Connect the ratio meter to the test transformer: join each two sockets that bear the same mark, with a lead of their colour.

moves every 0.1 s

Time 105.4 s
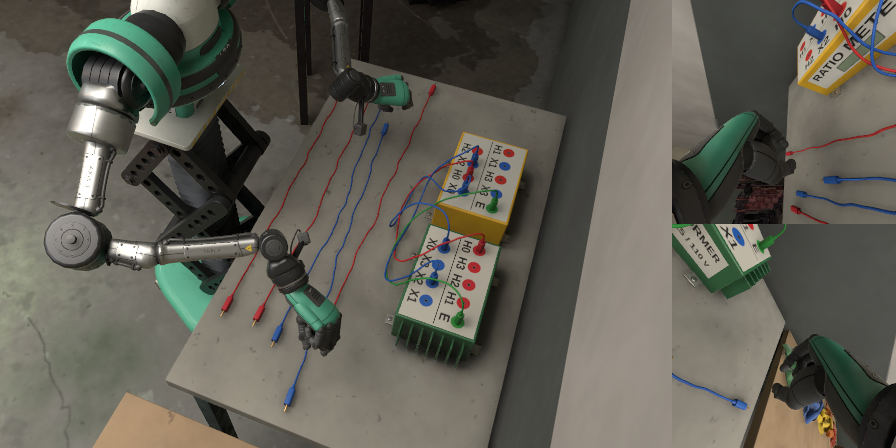C554 R496765368487587453592493461010t515529624i515565625m507544574r490540566l479539560e396714394 L547767532518585549402522498010t515471625i515435625m506457574r490460566l479461559e502722592

R477530480487496509500 L491527517515511506500e497497508
R479533482487496508500 L491528514515511506500e499499504
R481535484486497508500 L492529512515510507500e498502501
R485536489487497508500 L493531509514510507500e498505497
R490533493489497507500 L495529506513510506500
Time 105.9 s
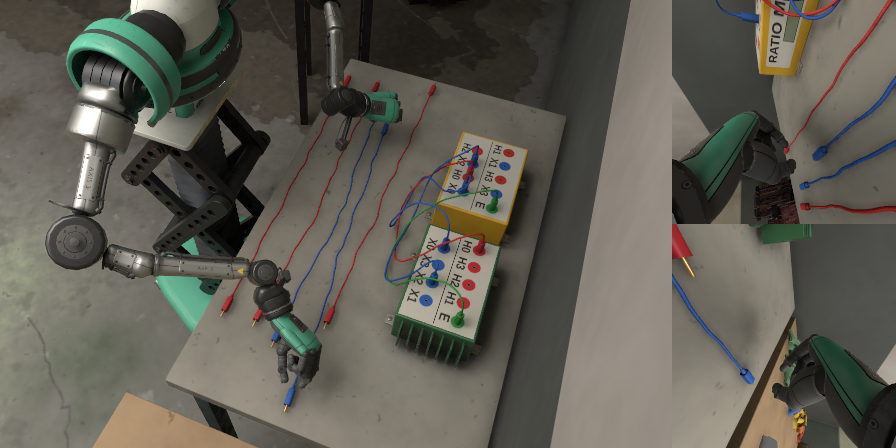C554 R485784358478569431595499468010t515529624i515565625m507544574r490540566l479539560e393717396 L542783540521570568403506523010t515471625i515435625m506457574r490460566l479461559e501722594

R495528497493498505500 L497526504510508504500
R498519499496498502500 L499521502506505503500
R500509500498499500500 L499513501
R499504500499500500500 L499504500501501500500
hold
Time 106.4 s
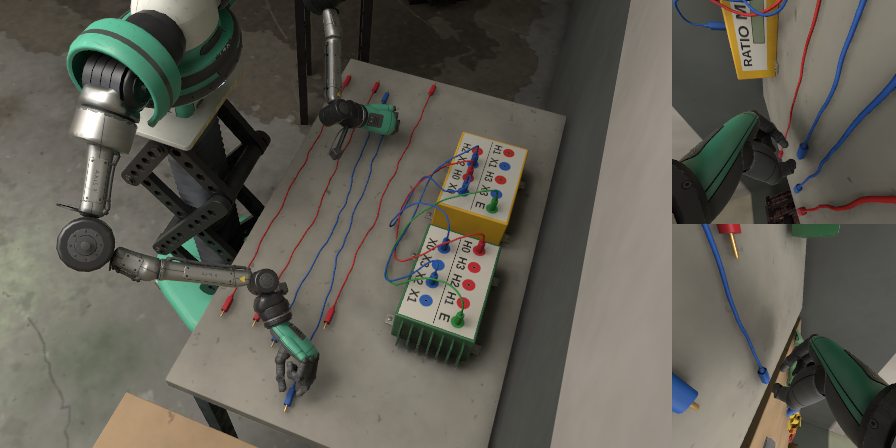C554 R484791357477564427595500470010t515529624i515565625m507544574r490540566l479539560e394723399 L542791541523564573405500530010t515471625i515435625m506457574r490460566l479461559e500725591

L500499500
L500500500
R500504501 L500504500
R500509502 L500509499500499500500
R500513503 L500512499
R500513502 L500512499500499500500
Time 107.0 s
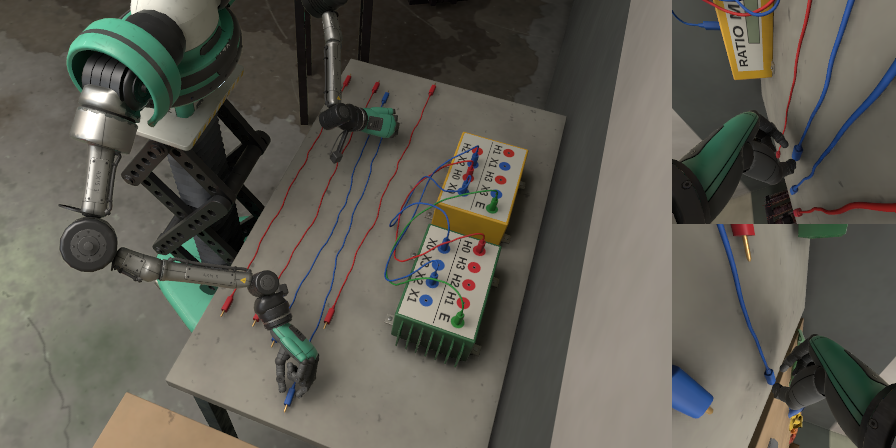C554 R484794358477564427595500470010t515529624i515565625m507544574r490540566l479539560e395725400 L542794541523564573404500529010t515471625i515435625m506457574r490460566l479461559e500726590

R500510501 L500510500
R500507500 L500507500
L500504500
hold
hold
Rt500501500i500498500 Lt500497500i500503500
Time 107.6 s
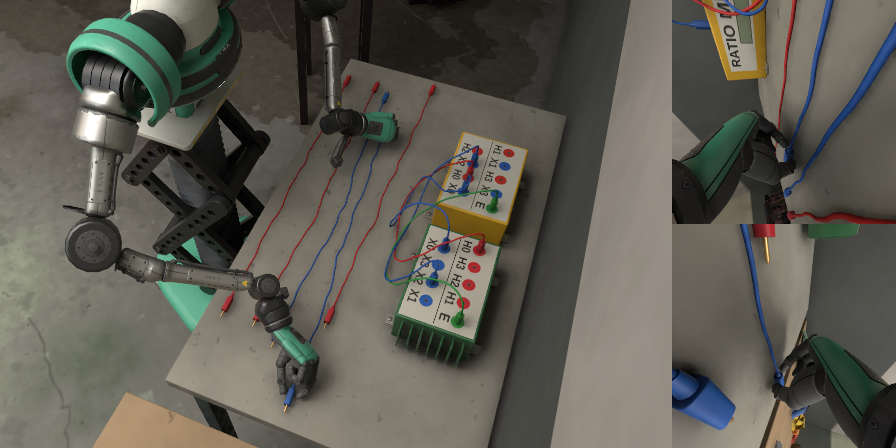C554 R484797358477564427595500470010t515529624i515565625m507544574r490540566l479539560e396727401 L542797540522564573404500529010t515471625i515435625m506457574r490460566l479461559e499728589

Rt500503500i500496500 Lt500494500i500505500
Ri500496500 Li500506500
Rt500503500i500495500 Lt500495500i501506500
Rt500503500i501495500 Lt500495500i501507500
Rt500503500i501495500 Lt501497499i501505499
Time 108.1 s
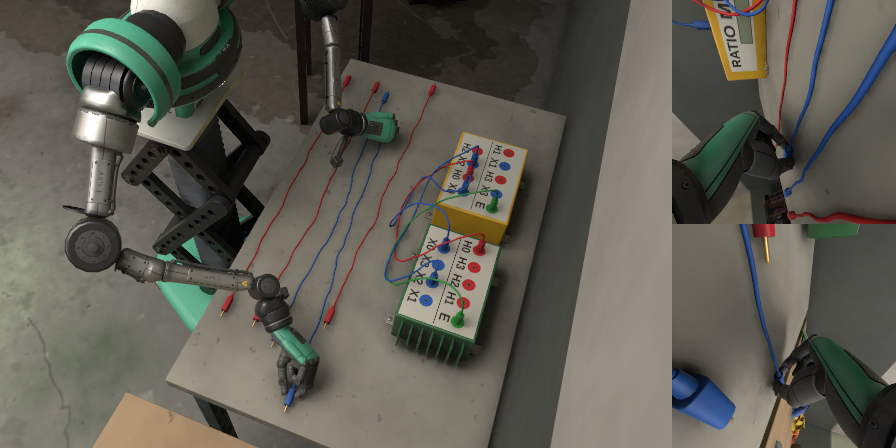C554 R484797358477564427595500470005t515532624i516560626m507544574r490540566l479539560e396727401 L542797540522564573404500529003t515466625i515439626m506457574r490460566l479461559e499728589

Rt500499500i500498499 L500500501t501492497i502509496m500500498r500499498l500500499
R500500500t501505499i501494498m500500499r500500499l500500499 Lt502487495i503514494m500500497r500500497l500500497
Rt501511497i502489496m500500497r500500497l500500497 Li502513495m500500497l501500497
Rt501515495i502488495 Lt501490497i502511497m500500497r500500497
R500499501m500500497r500500497l501500497 L499499500t501491497i501510497m500500497r500500497l501499498
